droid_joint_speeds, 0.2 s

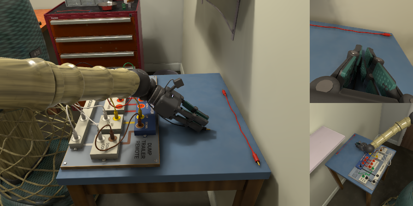R joints 105 39 56 115 22 65 108, 844 -132 31, 87 -3 -50, -3 -100 1, 10. Torso joints 511. Camera 850 -690 493, -21 79 -58, 97 23 -3

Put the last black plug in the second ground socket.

[0.28, 0.10, 0.00, 0.11, 0.50, -0.32, -0.40, 1.00, 0.000]
